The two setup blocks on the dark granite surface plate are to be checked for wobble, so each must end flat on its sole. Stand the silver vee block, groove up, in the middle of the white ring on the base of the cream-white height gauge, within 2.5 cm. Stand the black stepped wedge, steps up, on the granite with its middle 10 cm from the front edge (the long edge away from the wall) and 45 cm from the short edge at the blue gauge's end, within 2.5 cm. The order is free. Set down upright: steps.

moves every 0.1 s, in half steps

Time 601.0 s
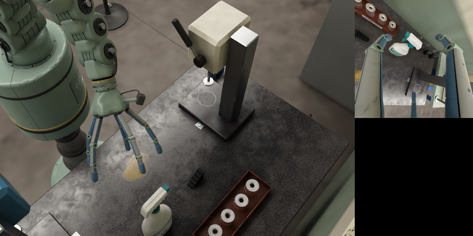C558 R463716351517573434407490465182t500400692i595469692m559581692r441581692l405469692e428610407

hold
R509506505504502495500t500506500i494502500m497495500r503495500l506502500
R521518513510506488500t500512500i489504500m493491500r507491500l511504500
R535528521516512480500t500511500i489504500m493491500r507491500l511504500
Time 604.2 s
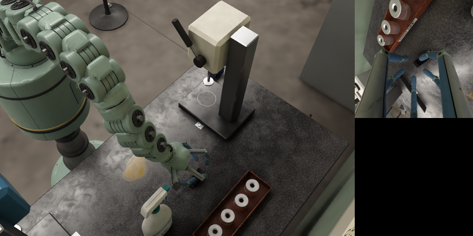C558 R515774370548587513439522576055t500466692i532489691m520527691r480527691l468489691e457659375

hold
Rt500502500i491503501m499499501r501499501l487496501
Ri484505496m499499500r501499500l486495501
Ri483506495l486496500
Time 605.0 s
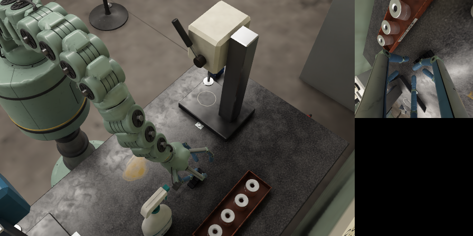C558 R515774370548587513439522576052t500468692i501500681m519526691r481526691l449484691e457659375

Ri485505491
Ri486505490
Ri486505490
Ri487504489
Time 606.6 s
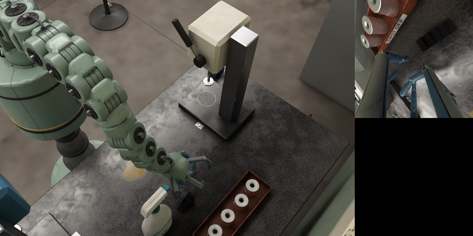C558 R514788369548586515437522574052t500468692i461513635m519526691r481526691l449483691e457673371

Ri500500494
Ri500500494
R500496500i500500494
R500480500496500501500i500500494
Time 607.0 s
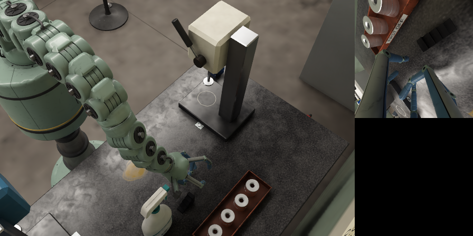C558 R514787369548586515437522574052t500468692i461513628m519526691r481526691l449483691e457672371

R499462502491500502500i500500494
R500460500482502503500i501500494
R503468490474504505500i501500494
R502480488470504510500i501500494
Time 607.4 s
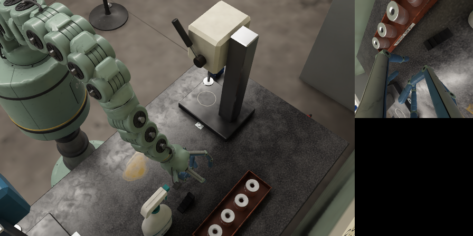C558 R514780367547588501438532571052t500468692i462512619m519526691r481526691l449483691e459663378

R501486484467504513500
R501488484466504515500
R499490483467506519500
R497490482468506522500
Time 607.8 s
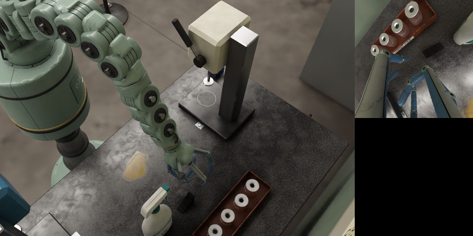C558 R514777361537591479435541565052t500468692i463512616m519526691r481526691l449483691e466658390

R498488487470506524500
R495490490473506527500
R489494495474508532500
R493492496476508532500
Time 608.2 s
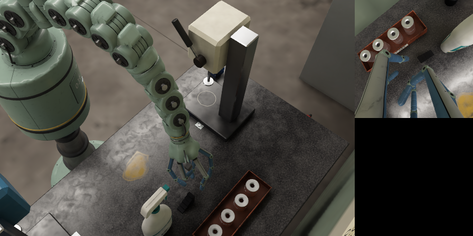C558 R511775358519591462430539560052t500468692i463512616m519526691r481526691l449483691e473657398

R497490495479506534500
R499488498483506535500
R501488496485504535500
R503494497489504530500
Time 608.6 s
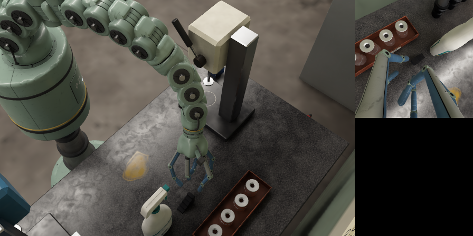C558 R509773357498589455424528559052t500468692i463512616m519526691r481526691l449483691e482661408

R504502495493504525500
R501510490495502517500
R498518487497500511500
R499512489
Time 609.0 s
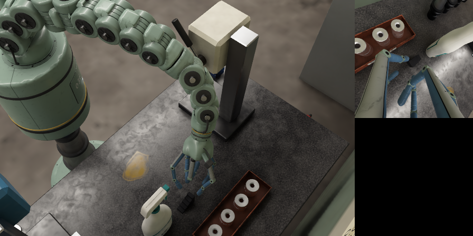C558 R508774355485587453422519560052t500468692i463512616m519526691r481526691l449483691e487669410

hold
hold
hold
Rl512504501
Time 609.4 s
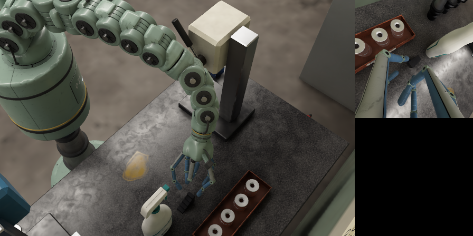C558 R508775354485586452422519560052t500468692i463512616m519526691r481526691l449483691e487671410

Rl508503503
Rl518506498
Rl518506497
Rl518506497
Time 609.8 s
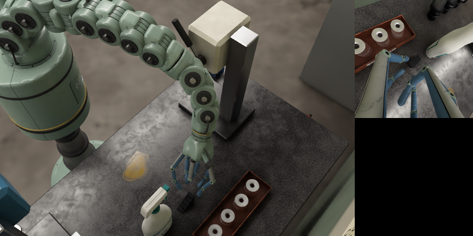C558 R508775354485586452422519560052t500468692i463512616m519526691r481526691l470490690e487671410

Rl517506495
Rl517505495
Rl516505494
Rl516505493
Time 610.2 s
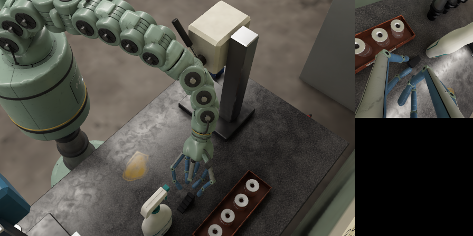C558 R508775354485586452422519560052t500468692i463512616m519526691r481526691l488496685e487671410

Rl516505492
Rl515505492
Rl514505491
R500502500l514505490
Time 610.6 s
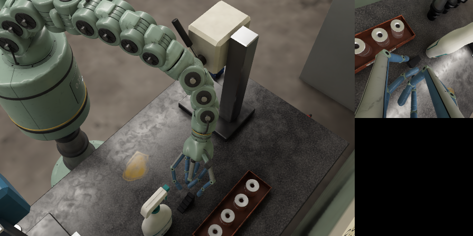C558 R508775354485586452422519560052t500468692i463512616m519526691r481526691l507502675e487671410

R497518495500502500500l513504490
R495534488l513504489
R494540484500502500500l512504489
R492540485l510503489
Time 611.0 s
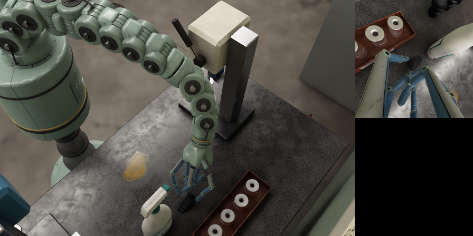C558 R507782352484586453423519561052t500468692i463512616m519526691r481526691l525508660e487677409

R493534489l507502491
R497526491l504501493
R500518494l503501494
R499512496501500498500l502501494
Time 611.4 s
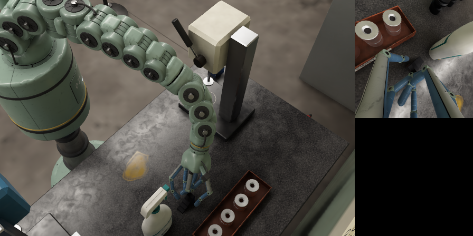C558 R507787350484587453423519561052t500468692i463512616m519526691r481526691l530510651e487683407

R499506498
hold
hold
hold
Rt500508502m496494502r504494502
